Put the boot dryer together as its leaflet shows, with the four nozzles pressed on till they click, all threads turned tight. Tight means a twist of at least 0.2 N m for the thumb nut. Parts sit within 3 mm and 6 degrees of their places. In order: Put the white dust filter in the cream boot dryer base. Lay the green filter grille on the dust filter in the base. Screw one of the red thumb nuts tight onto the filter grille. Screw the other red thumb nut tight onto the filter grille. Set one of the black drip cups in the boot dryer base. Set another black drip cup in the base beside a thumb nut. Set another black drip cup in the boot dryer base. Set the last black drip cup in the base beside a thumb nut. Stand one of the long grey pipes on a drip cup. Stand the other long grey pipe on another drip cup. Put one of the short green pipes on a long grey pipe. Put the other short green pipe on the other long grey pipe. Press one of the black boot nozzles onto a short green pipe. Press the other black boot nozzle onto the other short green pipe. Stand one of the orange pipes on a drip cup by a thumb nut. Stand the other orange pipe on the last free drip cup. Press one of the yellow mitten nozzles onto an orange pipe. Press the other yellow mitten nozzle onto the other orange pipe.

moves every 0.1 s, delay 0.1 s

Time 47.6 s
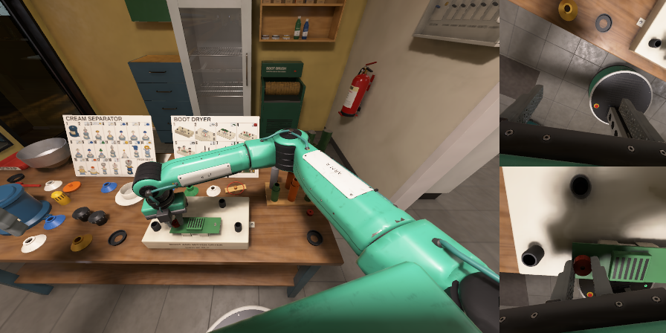C542 R437630322500600501599500513024e528568344 L374577285500600500596500527110e341545201 E485542

R501499500500561501500
R501499500500560502500
R501499500500561502500
R501499500500561501500
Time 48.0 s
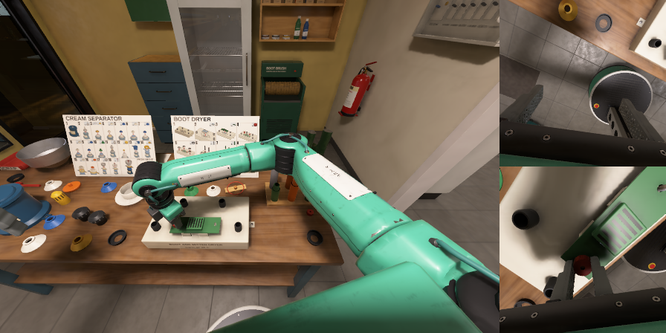C542 R437630322500600501573501432024e528571344 L374576285500600500596500527110e341545201 E485542

R501499500500562501500
R501499500500561501500e501512498
R501499500499561501500
R501499500499561501500
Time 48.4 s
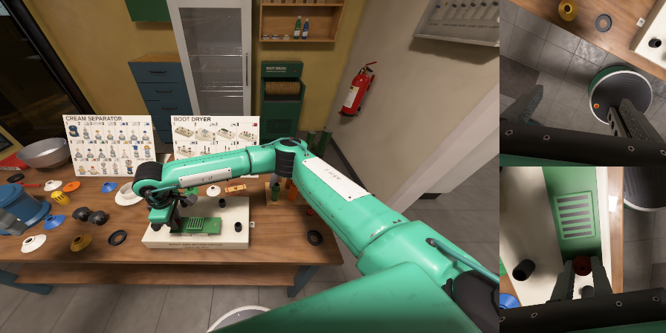C542 R437630322500600501494501400024e528575343 L374576285500600500596500527110e341545201 E485542

R501499500500561501500
R501499500500562501500
R501499500500561502500
R501499500500561502500
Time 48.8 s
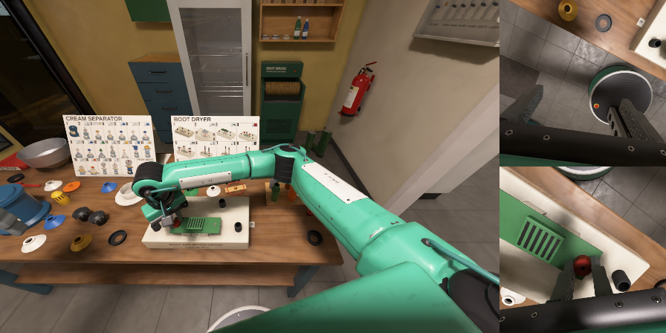C542 R437630322500600501420501441024e528579342 L374577285500600500596500527110e341545201 E485542

R501499500500561502500
R501499500499561501500e500517495
R501499500499561502500
R501499500500562502500
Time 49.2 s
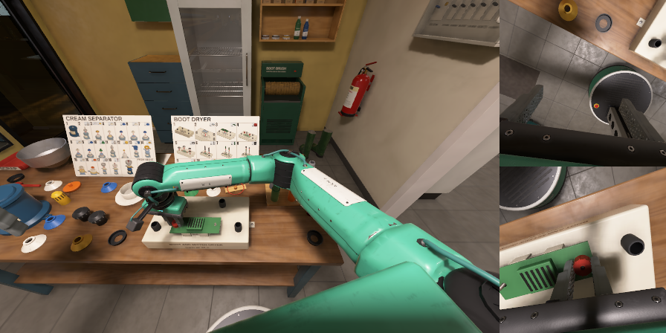C542 R437631322500600501403500524024e528585341 L374577285500600500596500527110e341545201 E485542

R501499500500557501500
R501499500500537501500
hold
hold
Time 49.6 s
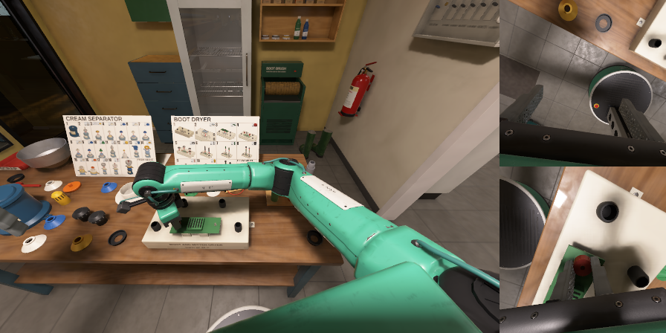C542 R437631322499600501445499584024e528590339 L374577285500600500596500527110e341545201 E485542

R501499500500500500500
hold
hold
R501499500500475500513
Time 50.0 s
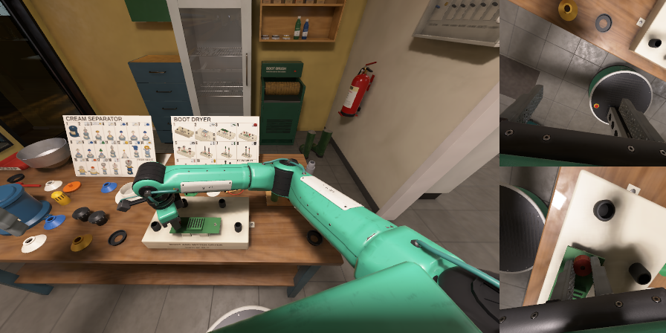C542 R437631322499600501448499585024e528591339 L374577285500600500596500527110e341545201 E485542

R501499500501450500500
R501500499501439500500
R501499499501439500500
R501499499500438499500
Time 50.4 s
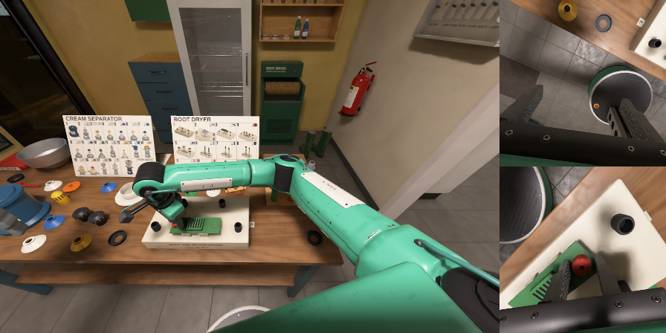C542 R437631322499600501411499545037e528586340 L374577285500600500596500527110e341545201 E485542

R501499499501438499500
R501499499501438500500
R502499499500439500500
R501498499500439500500
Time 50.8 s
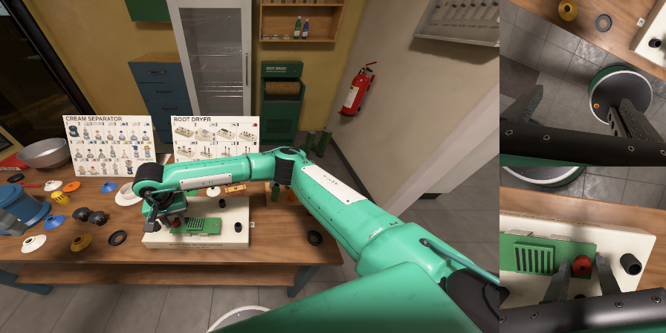C542 R437631322499600501409500459037e528580342 L374577285500600500596500527110e341545201 E485542

R501499499501439500500
R501499499501439500500
R501499499501439499500e499493501
R501499499501439500500
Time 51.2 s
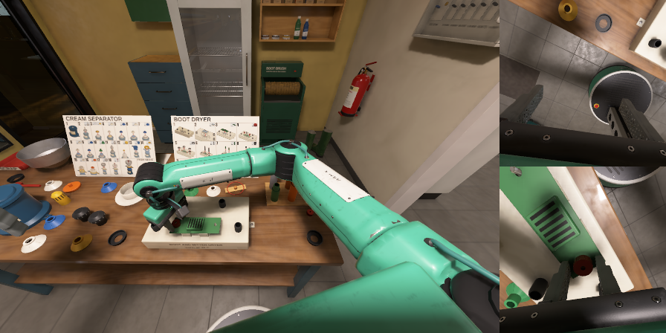C542 R437631322499600501473501404037e529576343 L374577285500600500596500527110e341545201 E485542

R501499499500439500500
R501498500501439499500
R501499500501439499500
R501499499500439500500
